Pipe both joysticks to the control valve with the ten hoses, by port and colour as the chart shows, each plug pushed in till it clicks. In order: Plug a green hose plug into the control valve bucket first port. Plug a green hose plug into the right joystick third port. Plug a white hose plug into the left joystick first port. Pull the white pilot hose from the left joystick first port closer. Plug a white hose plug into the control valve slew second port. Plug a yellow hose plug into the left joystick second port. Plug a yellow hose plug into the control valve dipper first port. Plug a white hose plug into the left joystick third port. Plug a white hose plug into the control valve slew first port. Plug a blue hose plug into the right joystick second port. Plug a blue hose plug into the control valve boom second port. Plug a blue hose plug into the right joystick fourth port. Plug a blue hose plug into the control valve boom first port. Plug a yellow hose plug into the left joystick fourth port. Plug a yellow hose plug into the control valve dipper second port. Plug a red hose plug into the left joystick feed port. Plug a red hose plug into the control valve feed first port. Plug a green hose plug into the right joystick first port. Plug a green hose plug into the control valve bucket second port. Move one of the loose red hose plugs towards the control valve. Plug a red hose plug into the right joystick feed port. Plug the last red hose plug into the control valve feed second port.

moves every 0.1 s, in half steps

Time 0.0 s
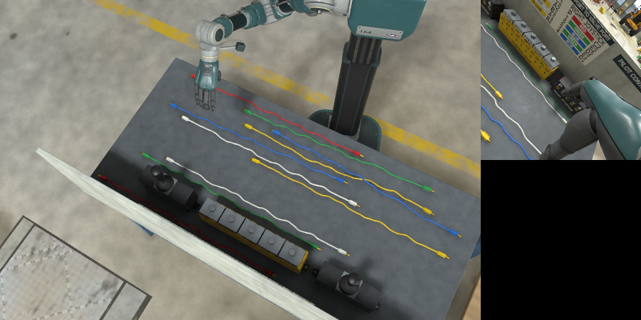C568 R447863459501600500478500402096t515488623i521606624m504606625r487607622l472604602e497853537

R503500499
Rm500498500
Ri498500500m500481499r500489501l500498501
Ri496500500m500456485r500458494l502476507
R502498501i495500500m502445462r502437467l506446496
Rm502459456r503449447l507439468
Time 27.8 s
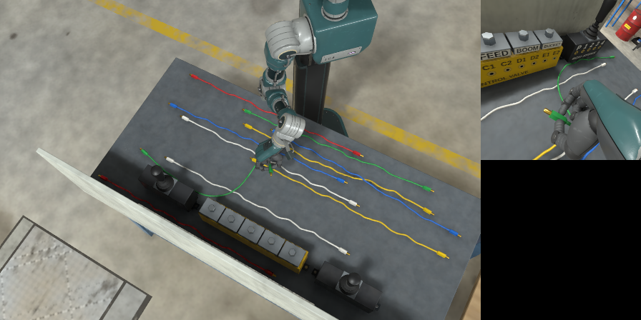C568 R492909405514596475401512488001t518534607i519556609m507544567r490541559l479540554e496906488

R403532489500538500500t503517490i503484488m500500499e490500492
R405536479501538498500e494500478
R412540472501538498500t503518489i503483487r500501499e497500466
R422546469498536499500e501502461
R435550468498536499500t503520488i504482486m500500499l500501499e506502461
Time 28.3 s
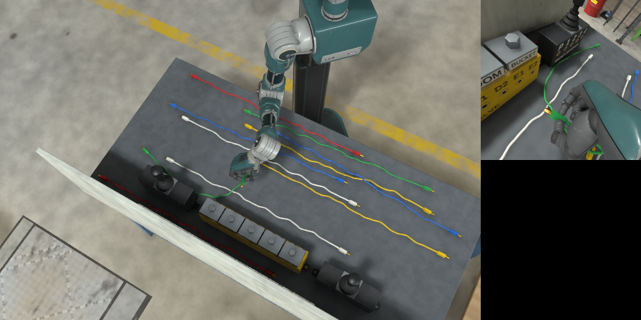C568 R466922398507596472404514525001t518534607i519556609m507544566r490542559l478540553e495906482

R455548472498538499500e512502457
R471540477498536499500t503521487i504481485r500500499
R483532484498530499500
R493520491498522499500m500501499r500501499l501500499
R499510497t502516491i503484489m500501498r500501498l500501498
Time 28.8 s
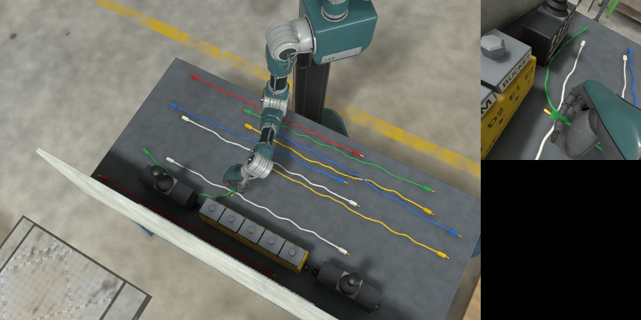C568 R460930393500595470415516550002t518534607i519556609m507545565r490543557l478541552e499906472

R500502500499502502500t502512494i503488492m500501497r500501498
R501498503i502488492
hold
R497498497503496499500
R487500484507490494500
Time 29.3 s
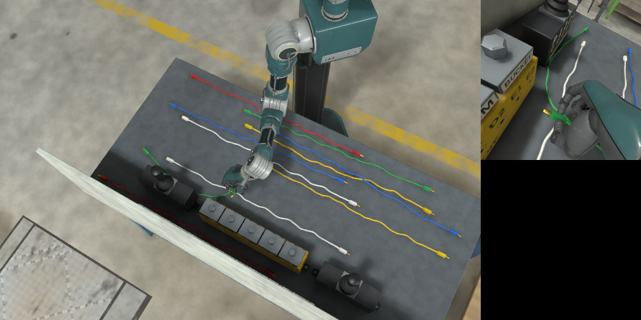C568 R459931392500596471414515549002t518534607i521556609m507545562r490543556l478542551e499906471

R478502471508486492500
R478504465
R482502466
R487500475
R490498483
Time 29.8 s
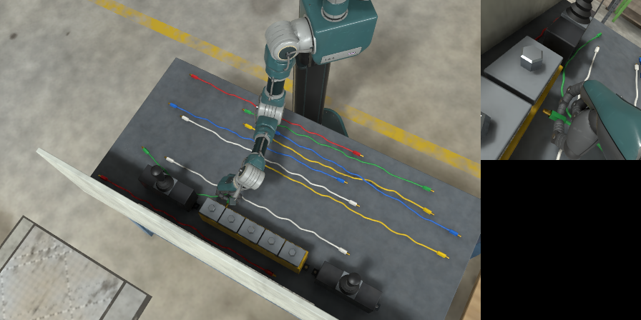C568 R454932383505597475412516544002t518534607i522556609m507545562r490543556l478542551e494904463

R492498488
R493498491i500487491m500500501
R496498494
R496498494t503515492i501486489
R499500497t503514493i503487491
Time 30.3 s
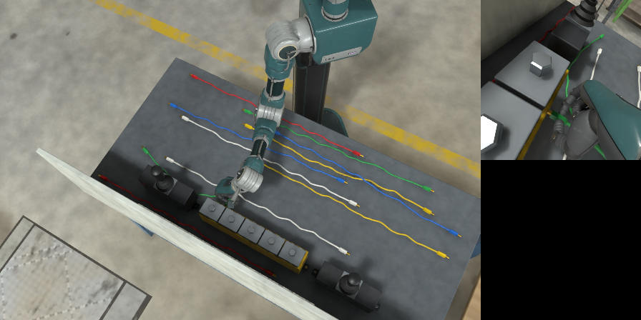C568 R453932381505597474412516544002t518534607i519556608m507545563r490543556l478542551e493904460

Rt503516491i504485490
Rt503519489i504483488
R500498500t503521487i504481486
R499498497500502500500t504524484i506479483
R497498492503508499500t504525483i506478482
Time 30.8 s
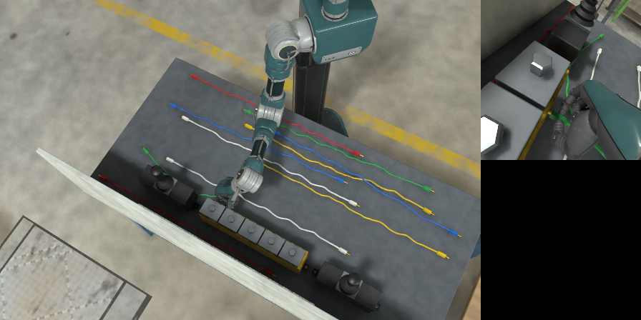C568 R453932381505597475412516545002t518534607i518556608m507545563r490543556l478542551e493904460

R493496486503512497500
R491496485503514497500
R491496485503514497500
R491496485505512498500
R491496485505510498500t504525483
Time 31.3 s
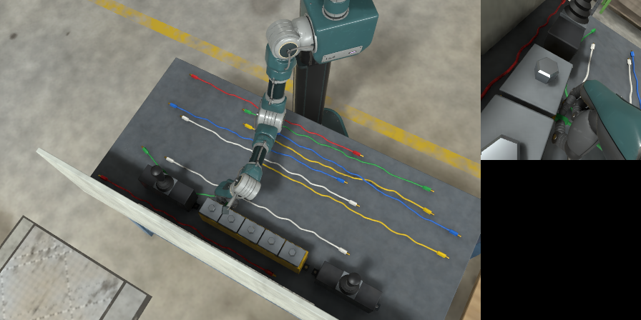C568 R452931379505598479418516555002t516534607i518556608m507545563r490543556l478542551e494901453

R491496485505508498500
R493496486503504497500
R494496489503502499500
hold
R497496492500500500500
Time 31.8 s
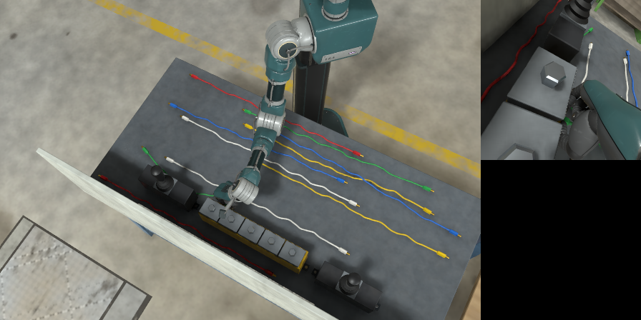C568 R452931378506598482420516558001t513535607i518557609m507545563r490543556l478542551e494900449

R498496495
Rt506520487i504480486
R500498500495492502500t503508496i502492496
R502500505491484505500t500499500i500501500e492510536
R503500508488480508500
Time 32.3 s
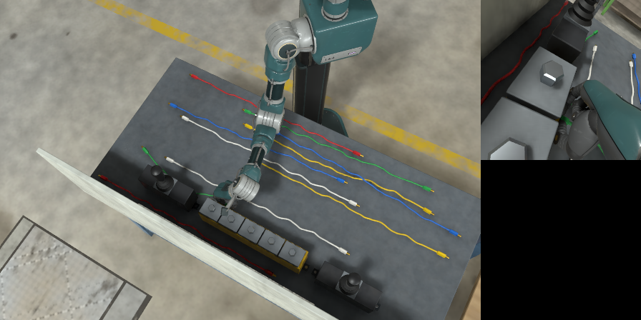C568 R451931378506597478416516552002t514534607i519557609m507545563r490543556l478542551e493901452

R504502510489480506500t499498500i499502500
R506502511494486504500t499497500i499502500
R506500511t500494500i499506500m500500501r500500501l500499501
R506500507t502491501i499509499m500499505r500498504l501498503
R506498507t503494500i499507499m500498507r500499503l501498506
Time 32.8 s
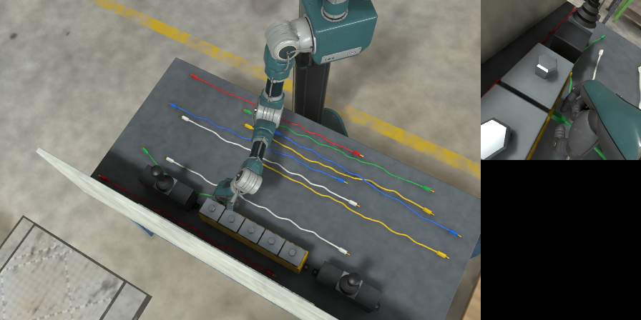C568 R452932380505597475412516544014t514526607i517565608m507545566r490542558l478541553e493903459

R507488509t503500500i500503499m499498508r500498506l501499503
R507478514m499500506r500500504l501498503
R508462523m500500504r500500504l501499503
R505450535r500500502l501499503
R494444556499506502500m500500501r500500502l500500502
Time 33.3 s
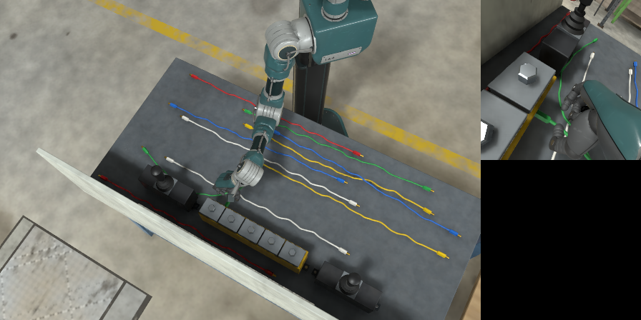C568 R454924384505597474412516544013t517527607i517567608m506543574r490541564l479539558e493904461

R483444577500516504500t501500500r500500502
R470454592500522504500r500500502l500500501e520508526
R460466596500526504500r500499501e543510516
R457472597502530505500e549508508
R457474597504530506500e537504505
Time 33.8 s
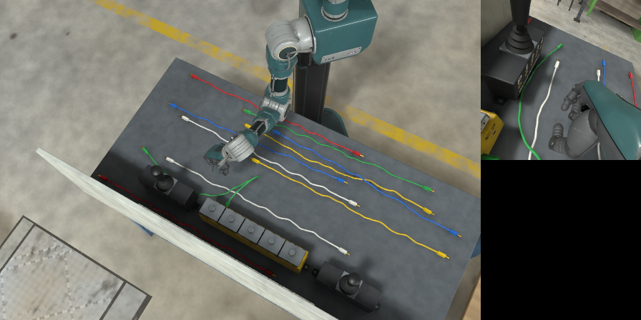C568 R443913410495597475423513563013t517527607i517567608m506544574r490540566l479539559e499906468

R455474596504530506500e527502503
R455474596504530506500e517500501
R455472596503530508500e510500498
R457472597504530506500e502500496
R457474592506530507500e495500491
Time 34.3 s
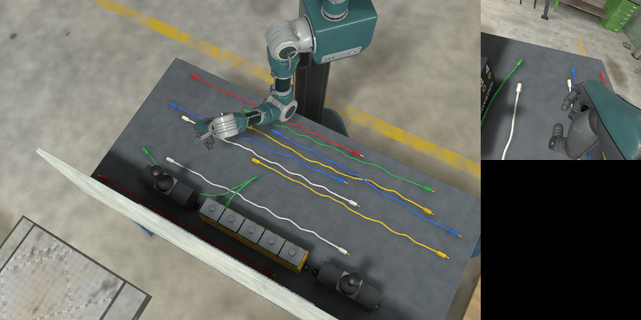C568 R432906432485597479440508580013t517527607i517567608m506544574r490540566l479539559e504906468

R459474587506528507500e500496474
R464478574504526506500e509492458
R475484559503522503500e509490452
R485492535504512502500e506492466
hold
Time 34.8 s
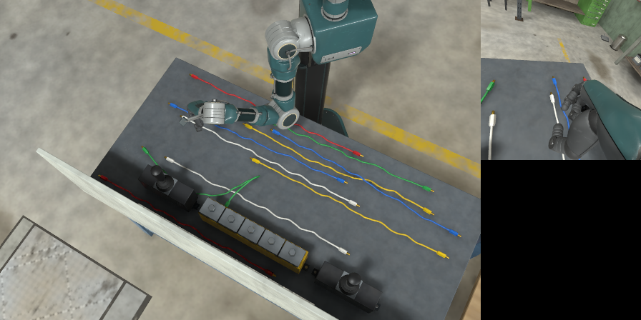C568 R423901449478597486457503590013t517527607i517567608m506544574r490540566l479539559e505904460

R501500503502502501500
hold
hold
B496497509
B490491525
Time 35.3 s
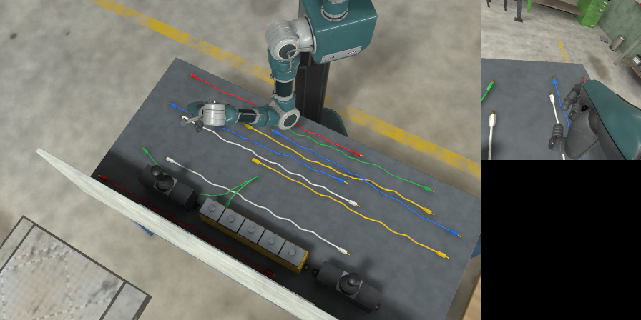C568 R423901448478597487456502590013t517527607i517567608m506544574r490540566l479539559e505904459

B483485544
B478480556
B476478562
R501498503 B476479559
B480482550
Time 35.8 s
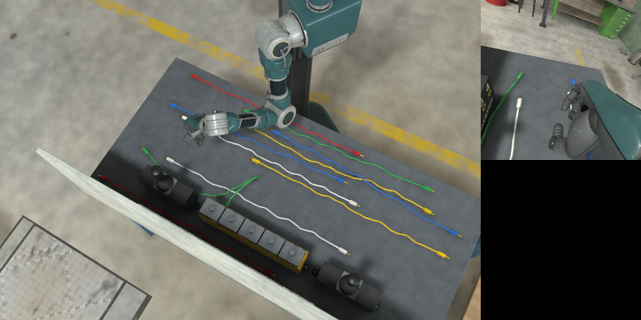C568 R423902433481597482439503579013t517527607i517567608m506544574r490540566l479539559e502904460

B487488535
B495495516
hold
hold
hold
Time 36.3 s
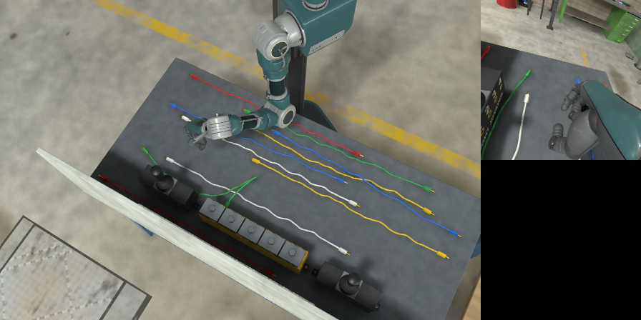C568 R424901430482597482435502576013t517527607i517567608m506544574r490540566l479539559e501904461

hold
hold
hold
hold
R489506506500502500500t500502500i500498500e504496484
